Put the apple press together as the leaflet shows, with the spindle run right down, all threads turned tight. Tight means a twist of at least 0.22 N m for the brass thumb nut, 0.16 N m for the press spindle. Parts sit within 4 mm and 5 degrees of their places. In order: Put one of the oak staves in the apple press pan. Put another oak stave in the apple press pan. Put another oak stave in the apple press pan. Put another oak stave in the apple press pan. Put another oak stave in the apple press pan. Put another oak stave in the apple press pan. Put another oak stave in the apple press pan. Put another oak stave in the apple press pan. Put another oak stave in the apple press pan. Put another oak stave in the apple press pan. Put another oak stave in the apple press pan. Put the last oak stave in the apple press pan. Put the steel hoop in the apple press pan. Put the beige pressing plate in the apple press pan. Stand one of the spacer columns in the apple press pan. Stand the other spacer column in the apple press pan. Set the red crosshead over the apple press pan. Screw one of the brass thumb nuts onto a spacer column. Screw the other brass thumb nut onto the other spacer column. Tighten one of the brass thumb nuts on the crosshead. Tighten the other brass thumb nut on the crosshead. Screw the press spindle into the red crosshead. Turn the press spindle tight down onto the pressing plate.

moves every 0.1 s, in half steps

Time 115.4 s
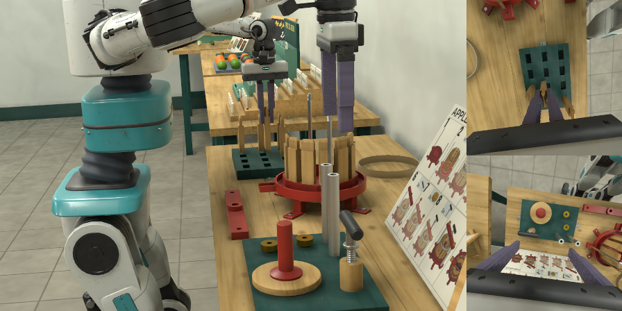C514 R541560538500600500495500600128e475509505 L518601731500600500400500491015e456523768

L553484431500488500500e577494471
L561484426499486498500e584490464
L563486422499484498500
L564484419499484498500
L561484419500484500500
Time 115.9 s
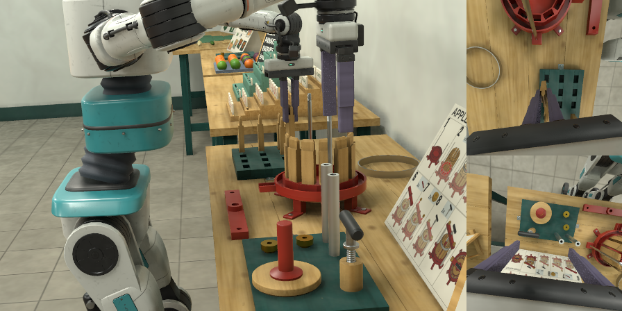C514 R541560537500600500495500600128e475509505 L536596709499600500403499476015e479521757

L561484419499484498500
L560484417499486498500
L556486415501486497500
L554484411501484497500
L550484409499484498500e553490421
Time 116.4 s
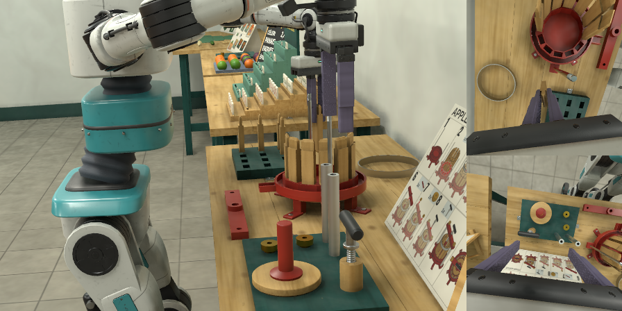C514 R541560537500600500495500600128e475510505 L552592685499600500408499462015e498520737

L542484407499484498500e547486419
L535484407501484497500
L525486411501486497500
L517488417499488498500
L511496423499490498500
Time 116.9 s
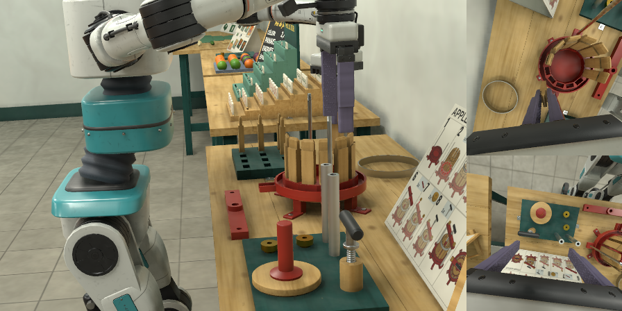C514 R541560537500600500495500600128e475510505 L560588660499600500414500449015e509517715

L509506434500490500500
L506516458
L502522482499498498500
L501514497
L501504502
